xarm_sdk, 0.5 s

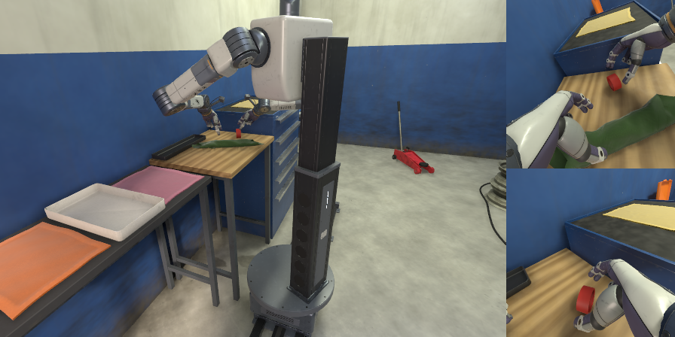R 561 -188 922, 40 49 -77, 78 -63 0, 78, tips 15 0 124, 23 93 125, 6 93 125, -10 40 66, -21 39 60. L 544 -10 932, -18 -22 -96, -78 63 0, 77, tips 15 -1 124, 24 -92 125, 6 -92 126, -10 -40 66, -21 -39 60. Base. Camera -636 848 1343, 66 -63 -41, -70 -72 -3
right.set_servo_cartesian([560.9, -187.9, 921.7, 179.9, -39.5, 51.1])
right.set_gripper_position(687)
right.move_thumb(14.8, 0.4, 124.4)
right.move_index(23.4, 93.1, 125.3)
right.move_middle(6.2, 93.0, 125.2)
right.move_ring(-10.3, 39.9, 66.0)
right.move_little(-21.4, 39.0, 59.6)
left.set_servo_cartesian([543.9, -9.8, 931.7, 179.8, -16.9, -128.9])
left.set_gripper_position(678)
left.move_thumb(14.7, -0.8, 124.2)
left.move_index(23.5, -92.4, 125.5)
left.move_middle(6.4, -92.4, 125.6)
left.move_ring(-9.8, -40.3, 66.0)
left.move_little(-21.0, -39.0, 59.7)
base.move(0.0, 0.0, 0.0)

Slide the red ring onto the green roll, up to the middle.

right.set_servo_cartesian([565.7, -188.3, 911.4, 179.8, -39.5, 51.1])
right.set_gripper_position(686)
right.move_thumb(14.9, 0.4, 124.9)
right.move_index(23.4, 93.3, 124.9)
right.move_middle(6.4, 92.8, 125.2)
right.move_ring(-10.3, 39.8, 66.0)
right.move_little(-21.2, 39.0, 59.7)
left.set_servo_cartesian([543.7, -9.9, 931.6, 179.8, -16.9, -128.9])
left.set_gripper_position(674)
left.move_thumb(14.7, -0.1, 124.0)
left.move_index(23.5, -93.0, 125.2)
left.move_middle(6.4, -91.9, 125.6)
left.move_ring(-9.8, -40.3, 65.6)
left.move_little(-20.7, -38.9, 59.7)
